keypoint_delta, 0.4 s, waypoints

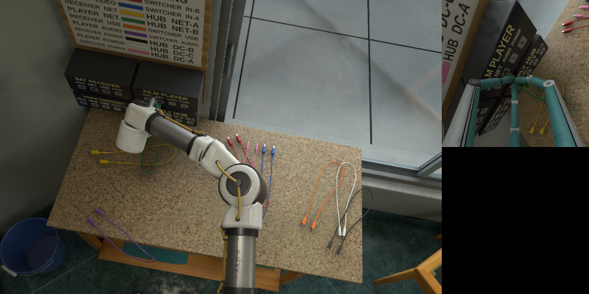R -130 1125 679, 13 70 71, -12 72 -69, 7, tips 0 -15 199, 7 2 199, -7 2 199. Base. Camera 1419, 8 89 44, 100 -8 0

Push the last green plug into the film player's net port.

R500502506500502496501496503t500500500i486498495m512498495 B500500500
